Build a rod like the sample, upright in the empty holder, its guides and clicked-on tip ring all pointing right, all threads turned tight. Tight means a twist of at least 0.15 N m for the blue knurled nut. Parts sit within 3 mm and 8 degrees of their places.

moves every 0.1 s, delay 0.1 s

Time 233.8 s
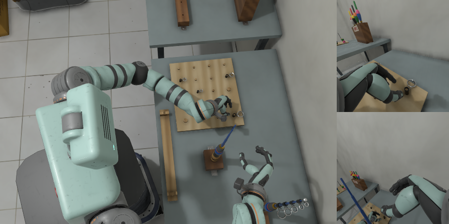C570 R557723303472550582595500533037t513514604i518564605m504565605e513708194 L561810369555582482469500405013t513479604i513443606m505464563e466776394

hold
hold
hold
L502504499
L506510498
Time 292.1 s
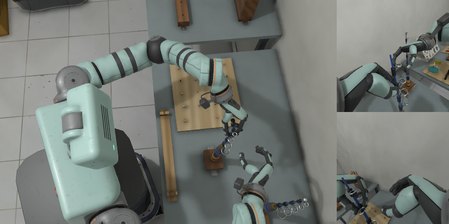C570 R557723303472550582595500533037t513514604i518564605m504565605e513708194 L544724318488582444402500520000t513469604i513451605m506463558e487732394

L497499501500493500500
L498499501500493500500e500501500
L498498501500494500500
hold
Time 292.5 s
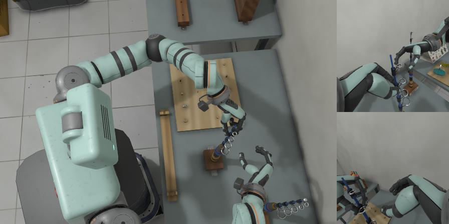C570 R557723303472550582595500533037t513514604i518564605m504565605e513708194 L544724318494582442400500509000t513469604i513451605m506463556e487731395

L498499500500499500500
hold
hold
Lt500496499i501504499
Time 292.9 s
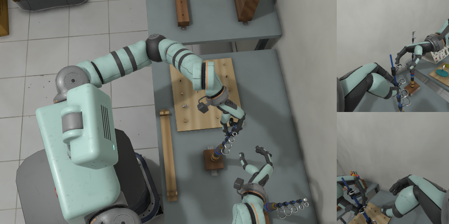C570 R557723303472550582595500533037t513514604i518564605m504565605e513708194 L543724318495582443400500507000t513469604i513451605m506463556e487731395

Lt500499500i500501500
Lt500501500i500499500
Lt500501500i500499500
Lt500502500i500498500
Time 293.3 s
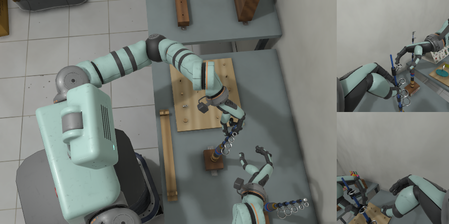C570 R557723303472550582595500533037t513514604i518564605m504565605e513708194 L543724318495582443400500508002t513471605i513450606m506463556e487731395

Lt500503500i499497500
Lt500506500i499494500m500500501
Lt500506500m500500502
Lm500499503
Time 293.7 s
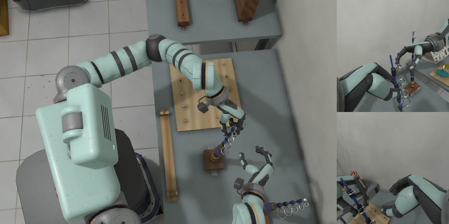C570 R557723303472550582595500533037t513514604i518564605m504565605e513708194 L543724318495582443400500508009t513475605i513445606m506463557e487731395

Lm500499503
Lm499499503
hold
L499498503i500501500
L499496513m500500501
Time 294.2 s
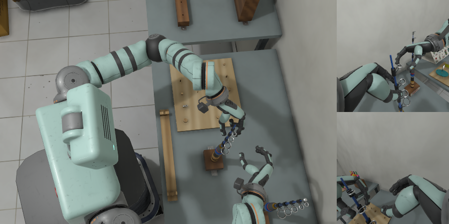C570 R557723303472550582595500533037t513514604i518564605m504565605e513708194 L543724318495582443400500508012t513477605i513443606m505462560e487731395

L499497524500499499500
L493508532500497500500
L486520536500494500500t500499500m500501501
L481528533500489500500e475525527
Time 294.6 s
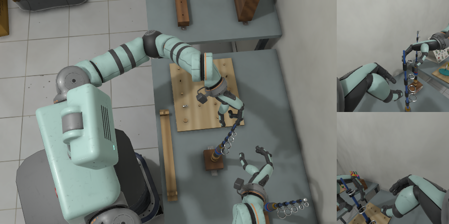C570 R557723303472550582595500533037t513514604i518564605m504565605e513708194 L543725327497582442400500505012t513478605i513444606m505463561e483733401

L479532526501485500500e474525523
L479533522501483500500m500500501
L480532521500482500500
L480533521500481501500
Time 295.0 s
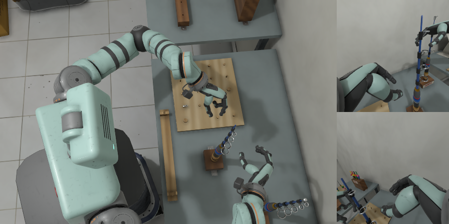C570 R557722303472550582595500533037t513514604i518564605m504565605e513707194 L535739339510582443401501484010t513477605i513444606m505464562e470743412

L480532522500481501500
L480532522500482501500
L480532521501482500500e476519508
L480532521501482500500e477521506
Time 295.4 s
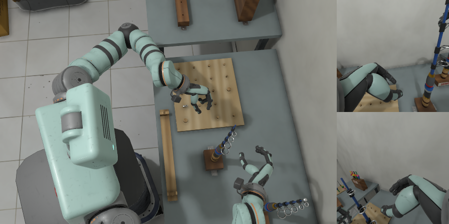C570 R557723303472550582595500533037t513514604i518564605m504565605e513708194 L526756350527582449411500454010t513477605i513444606m505463562e455752420

L481532521500482501500
L481532521500482501500
L481532520501482500500
L480532520501482500500e474529494
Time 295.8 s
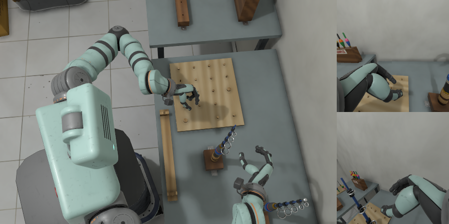C570 R557723303472550582595500533037t513514604i518564605m504565605e513708194 L518770360540582458427500431010t513477605i513444606m505463562e445761422

L481532520500481500500e469541485
L481533520500481500500e465546478
L481533520501482501500e462546473
L482533520501482501500e461544467
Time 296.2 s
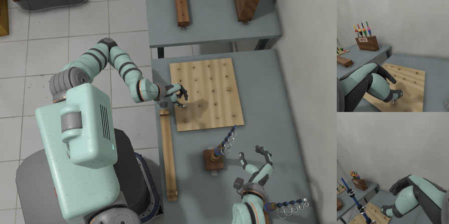C570 R557723303472550582595500533037t513514604i518564605m504565605e513708194 L509785369550581470449500414010t513477605i513444606m505463562e429779413

L484533519500481500500e461538464
L490536515500481500500e469532463
L496538511501483500500e479525465
L503533506501489500500e489517473
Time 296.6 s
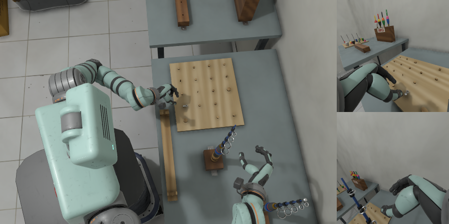C570 R557722303472550582595500533037t513514604i518564605m504565605e514708194 L504801377556582485475499403010t513477605i513444606m505463562e415793398

L507525501501495500500e497511482
L505513500e500505491
hold
hold
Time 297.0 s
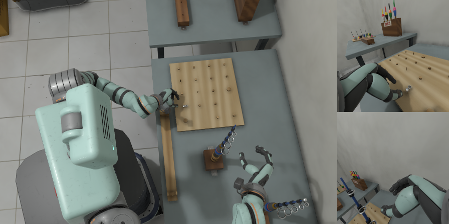C570 R557723303472550582595500533037t513514604i518564605m504565605e514708194 L506810378557582490482500402010t513477605i513444606m505463562e414796393

hold
hold
hold
L500499499
hold
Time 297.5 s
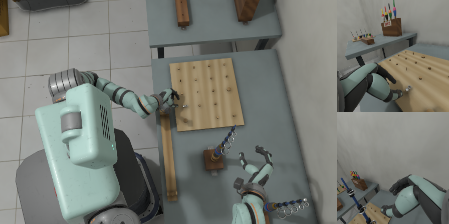C570 R557723303472550582595500533037t513514604i518564605m504565605e514708194 L506810378557582490482500402010t513477605i513444606m505463562e414796393

hold
hold
L503504500e502503495
L507510499e502505491
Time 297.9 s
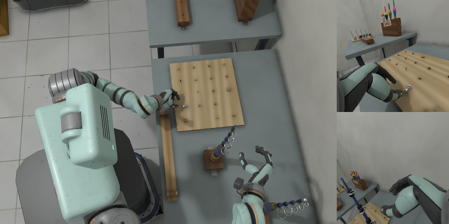C570 R557723303472550582595500533037t513514604i518564605m504565605e514708194 L507811377557582490482500402010t513477605i513444606m505463562e415796392

L509513499e504503494
L510514498500501500500t500497500i500504500
L509513498t500496499i500505499m500500499
L507510500t500498500i500503500m500501500
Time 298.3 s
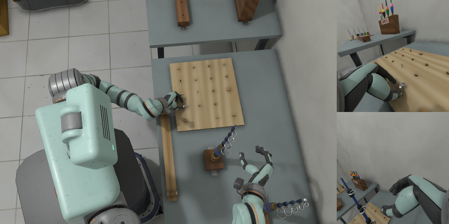C570 R557723303472550582595500533037t513514604i518564605m504565605e514708194 L512817377556582490481501402007t513475605i513447606m505463562e417797390

L503505500t500499500m500501500
L500501500m500500501
Lm500499500
Lt500497500i501504500
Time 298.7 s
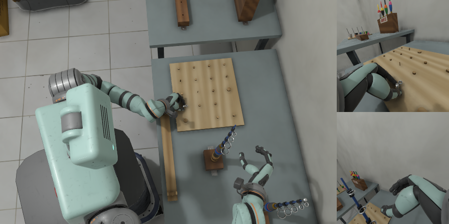C570 R557723303472550582595500533037t513514604i518564605m504565605e514708194 L513819377556582489481500402006t513474605i513447606m505464563e417797391

Lt500495500i501506500
Lt500497499i500504499
Lt501494498i501507498m500500498
Lt500498499i500503499m500501500
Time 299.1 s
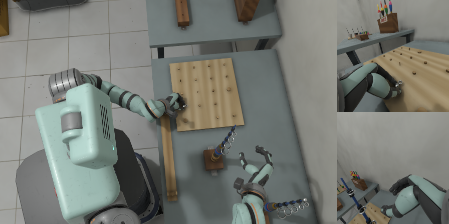C570 R557723303472550582595500533037t513514604i518564605m504565605e514708194 L513819377556582489481500402001t513471604i513452605m505463562e417797391

Lt500495499i501505499m500500499
Li501505499m500500498
Lm500500497
hold
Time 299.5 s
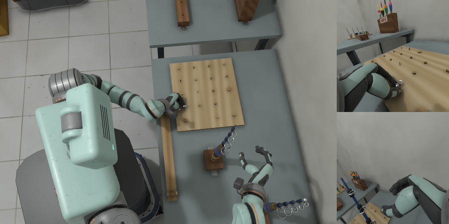C570 R557723303472550582595500533037t513514604i518564605m504565605e514708194 L513819377556582489481500402000t513470604i514453606m505463560e417797391

L499498500m500500497
L499495500
L499491500m500500498
L500484500i501505498m500500498e505500500
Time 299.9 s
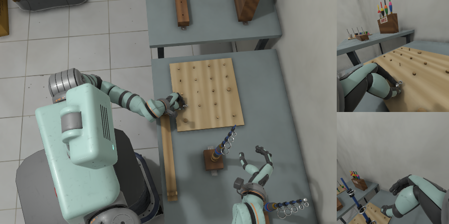C570 R557723303472550582595500533037t513514604i518564605m504565605e514708194 L513817377556582489481500402000t513470604i514453606m505463557e418797390

L501476498499502500500t501495498
L503471495500508500500
L505470493500513500500
L506473493500517500500e510488522
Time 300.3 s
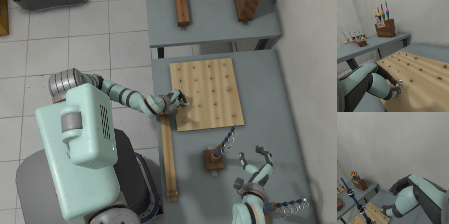C570 R557723303472550582595500533037t513514604i518564605m504565605e514708194 L514806374554582483470500405000t513470604i514453605m505463556e421796392

L505476494500519499500e509483528
L505478494500519500500e508482528
L505478494500519500500e509481526
L505478494499519500500e508479525
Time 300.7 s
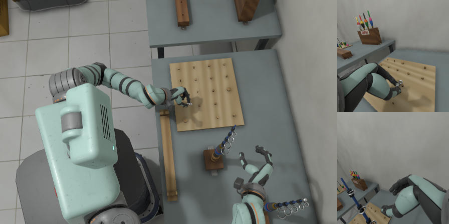C570 R557723303472550582595500533037t513514604i518564605m504565605e514708194 L517797371548582469444500417000t513470604i514453605m505463556e424789403

L505477494499519500500e509478524
L504477494500519500500e509477523
L505478495500519500500e509477521
L505478494499519500500e510477519
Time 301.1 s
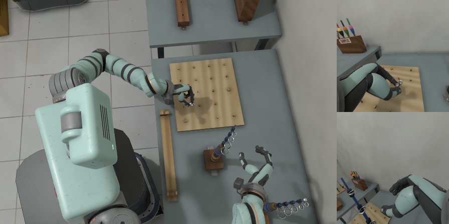C570 R557723303472550582595500533037t513514604i518564605m504565605e513708194 L519787368536582456423500436000t513470604i514453605m505463556e428779413

L505478494499519499500
L505478494500519499500
L506478493500518500500
L506477493499518500500
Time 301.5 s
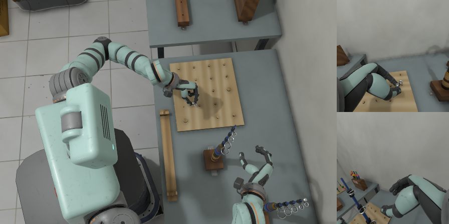C570 R557723303472550582595500533037t513514604i518564605m504565605e513708194 L521778365523582448408500461000t513470604i514453605m505463556e433769420

L505477494499519500500
L505478493500519500500
L505478493500519500500
L505478493500519500500
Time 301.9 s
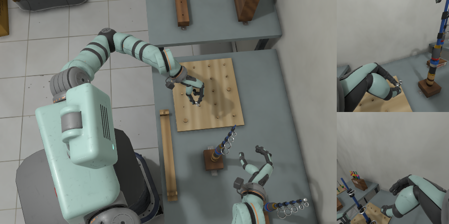C570 R557723303472550582595500533037t513514604i518564605m504565605e513708194 L524769362506582443401500489000t513470604i514453605m505463556e440761423

L506478492500519500500
L506476491500519500500e525490495
L507471489499517500500
L509462486499511500500
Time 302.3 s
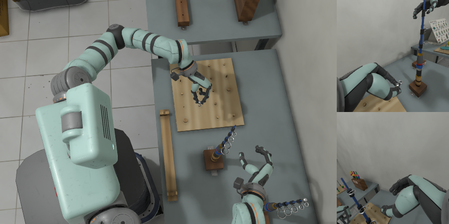C570 R557723303472550582595500533037t513514604i518564605m504565605e513708194 L527759358490582443401500517000t513470604i514453605m505463556e451754422

L510454482500505499500t502495499
L510450480
L510449480
L510449480
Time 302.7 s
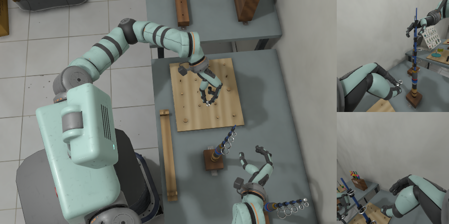C570 R557723303472550582595500533037t513514604i518564605m504565605e513708194 L532738350488582444402500521000t514470604i514453605m505463556e464740419

L510449480e527467483
L510449480e526467480
L510449480
L510449479
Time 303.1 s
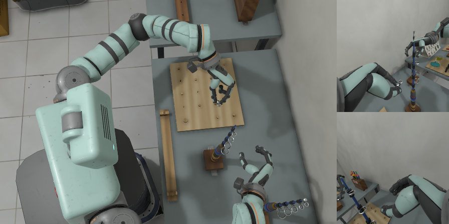C570 R557723303472550582595500533037t513514604i518564605m504565605e513708194 L537716341488582444402500521000t514470604i514453605m505463556e475723411

L510451478
L509459472
L508468467
L505483471
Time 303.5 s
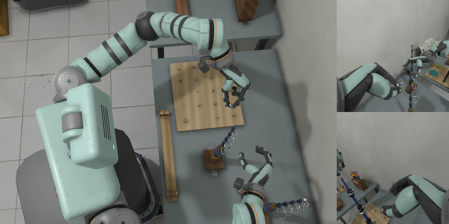C570 R557723303472550582595500533037t513514604i518564605m504565605e513708194 L542698329488582444402500521000t514470604i514453605m505463556e483708399

L502496480
L500501489
L498500495
L498499498
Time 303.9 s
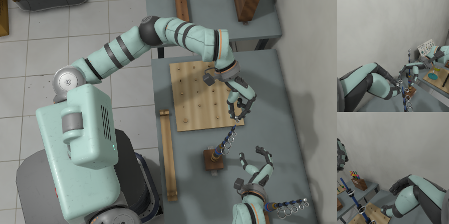C570 R557723303472550582595500533037t513514604i518564605m504565605e513708194 L543697322488582444402500521000t514470604i514453605m505463556e485707395

hold
hold
hold
hold
hold
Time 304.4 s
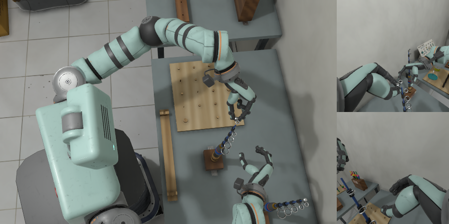C570 R557723303472550582595500533037t513514604i518564605m504565605e513708194 L543698322488582444402500521000t514470604i514453605m505463556e485707395

L498499502
L497499502
hold
L498498501t499495499
hold
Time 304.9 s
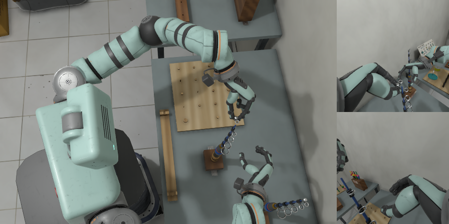C570 R557723303472550582595500533037t513514604i518564605m504565605e513708194 L543698322488582444402500521000t514470604i514453605m505463556e485707395

hold
L499501496498503499500
L500503492496506498500
L500504493496505498500
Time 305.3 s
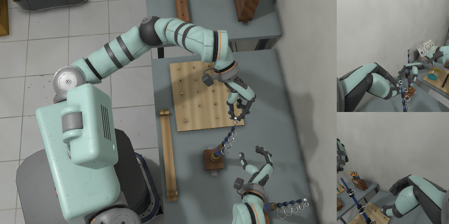C570 R557723303472550582595500533037t513514604i518564605m504565605e513708194 L543698321487581443403502524000t513470604i514453605m505463556e486709395

L499504495497504498500
L498505498498502499500
L498505500t501494498
L499505501
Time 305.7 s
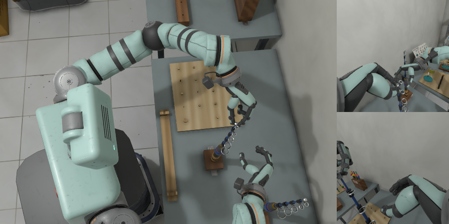C570 R557723303472550582595500533037t513514604i518564605m504565605e513708194 L544701319486579440404505528000t513470604i514453605m505463556e486713395

L499504501
L498502501
hold
hold
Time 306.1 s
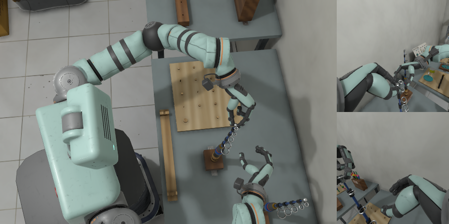C570 R557723303472550582595500533037t513514604i518564605m504565605e513708194 L544703319486579440404505528000t513470604i514453605m505463556e486714395

Lt501497499i500504499
Lt500499500i500501500
Lt500501500i500499500
Lt500501500i500499500
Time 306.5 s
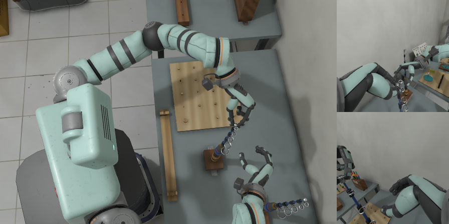C570 R557723303472550582595500533037t513514604i518564605m504565605e513708194 L544703319486579440404505528001t513471604i514451606m505463556e486714395

Lt500502500i500498500
Lt500503500i500497500
Lt500506500i500494500m500500501
Li499494500m500501503
hold
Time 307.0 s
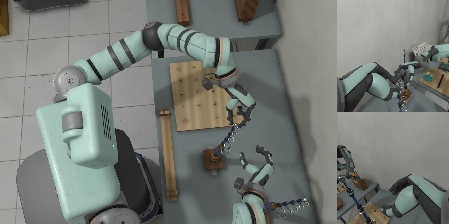C570 R557723303472550582595500533037t513514604i518564605m504565605e513708194 L544703319486579440404505528008t513476604i514446606m505463557e486714395

Lm500501503
L499498501m500501503
L499492504m500500502
L500487507m500500502
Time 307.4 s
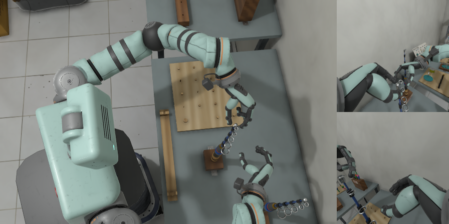C570 R557723303472550582595500533037t513514604i518564605m504565605e513708194 L544701319486579440404505528010t513477604i513444606m505465560e486713395

L500485508m500499501
L500486507m500499501
L499491504m500499501
hold
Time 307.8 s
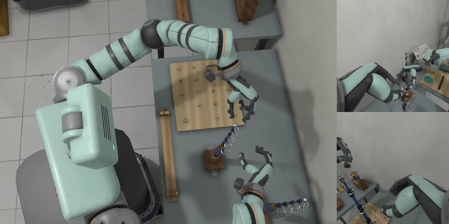C570 R557723303472550582595500533037t513514604i518564605m504565605e513708194 L544697322486579440404505528011t513477604i513444606m505464561e486710395

hold
Li500499500
Lt512496500i500494501m500500505
Lt532481494i499467497m498491527
Lt542465481i502449486m496455543
Lt532452468i506447478m498418526
